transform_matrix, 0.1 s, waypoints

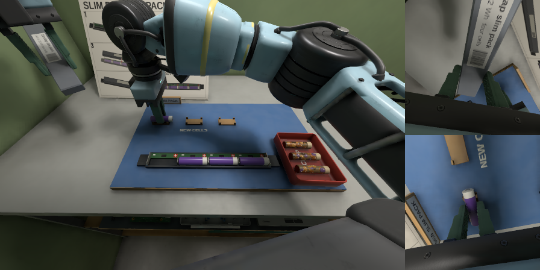R 561 36 41, 0 0 -100, -97 24 0, 17. L 616 230 179, 0 -1 -100, 48 -88 1, 39. Base. Head -13 49. Camera 238 -17 303, 64 -14 -75, -22 -98 0
right matrix: -0.236 -0.972 0.003 0.561 -0.972 0.236 -0.002 0.036 0.001 -0.004 -1.000 0.041; gripper: 0.017
left matrix: 0.878 0.479 0.001 0.616 0.479 -0.878 -0.014 0.230 -0.005 0.013 -1.000 0.179; gripper: 0.039
base: 0.000 0.000 0.000
head: -0.220 0.851

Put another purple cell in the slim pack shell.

right matrix: -0.234 -0.972 -0.010 0.541 -0.972 0.234 0.003 0.036 -0.001 0.010 -1.000 0.071; gripper: 0.009
left matrix: 0.876 0.482 -0.002 0.617 0.482 -0.876 -0.015 0.229 -0.009 0.012 -1.000 0.178; gripper: 0.026
head: -0.213 0.848
